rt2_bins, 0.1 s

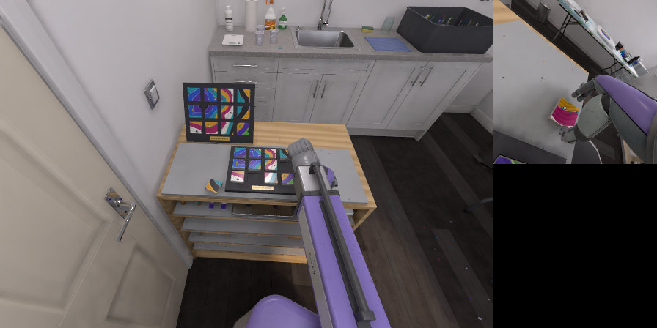R 588 162 53, 0 0 -100, 31 -95 0, 62, tips 15 9 122, 24 86 123, 6 86 123, -8 31 78, -18 32 70. Base. Camera 25 207 751, 58 29 -76, 45 -90 0

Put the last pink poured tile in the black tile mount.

0 128 128 124 128 128 128 84 128 128 128 128 128 128 128 128 128 128 128 128 128 128 128 128 128 128
